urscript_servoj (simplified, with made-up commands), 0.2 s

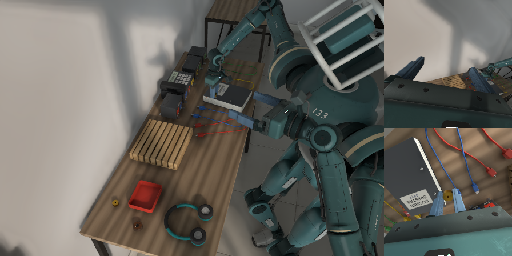R joints 27 113 -66 115 -83 48 -126, 239 -522 100, 1 0 -100, 76 65 1, 22. L joints 75 50 -27 138 -104 57 26, 366 67 557, 57 -82 -7, -82 -55 -17, 110. Torso joints 412. Base. Camera 664 637 1112, -18 -68 -71, -96 28 -2
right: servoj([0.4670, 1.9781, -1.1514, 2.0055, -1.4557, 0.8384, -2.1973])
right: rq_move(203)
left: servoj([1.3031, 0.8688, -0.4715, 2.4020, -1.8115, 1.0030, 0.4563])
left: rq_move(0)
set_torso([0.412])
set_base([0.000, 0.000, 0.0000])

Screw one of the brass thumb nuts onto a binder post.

right: servoj([0.4825, 2.0211, -1.2215, 1.9455, -1.3732, 0.8046, -2.3173])
right: rq_move(254)
left: servoj([1.3036, 0.8683, -0.4724, 2.4012, -1.8120, 1.0036, 0.4562])
